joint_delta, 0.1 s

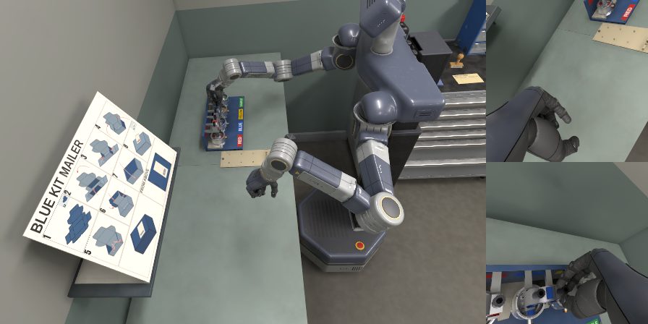R joints 19 66 -51 71 16 -98 60, 646 -202 157, 0 0 -100, 81 -59 0, 4, tips 8 38 123, 25 55 125, 6 59 126, -10 43 56, -22 41 51. L joints 78 87 -63 96 92 -96 -7, 419 373 241, -24 11 -96, -88 40 26, 12, tips 15 -27 124, 15 -65 125, 7 -43 74, -10 -40 66, -22 -39 60. Torso joints 591. Base. Camera 408 928 1074, 9 -64 -77, -100 -3 -9

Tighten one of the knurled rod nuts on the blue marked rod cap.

R498501501499500498501508t502494500i500507500m500505499r500499501l500500500 L500500500500500500500499t500500500i499500500m500500500r500500500l500500500 B500500500
